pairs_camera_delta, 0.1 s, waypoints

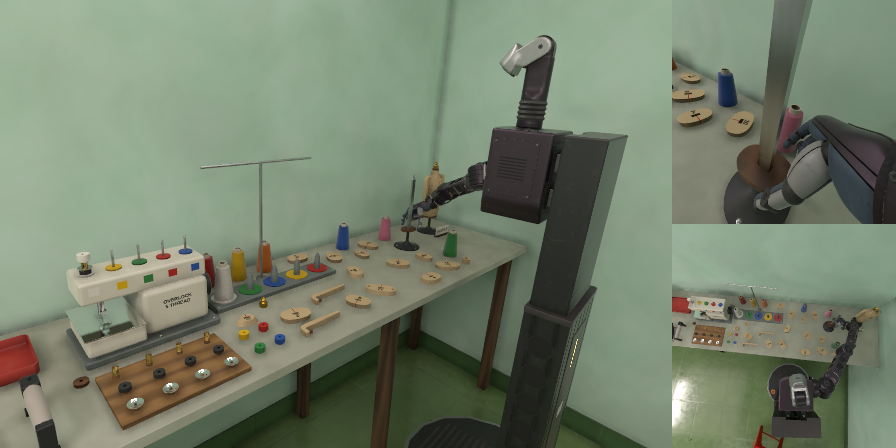R 318 1 1792, -34 93 -10, -80 -24 55, 45, tips 15 -1 105, 12 74 106, 5 37 55, -8 35 49, -18 35 44. Base. Camera 625, 5 -95 -30

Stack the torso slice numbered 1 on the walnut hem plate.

position x=+18 y=-18 z=+3 rotation rx=+0.2 ry=+0.1 rz=-0.2 grip=+8 thumb thumb_x=-2 thumb_y=-3 thumb_z=+0 index index_x=+0 index_y=+9 index_z=-1 middle middle_x=+0 middle_y=-1 middle_z=+5 ring ring_x=+0 ring_y=-1 ring_z=+5 little little_x=+0 little_y=-1 little_z=+2 | base forward=+0 left=+0 turn_left=+0.0
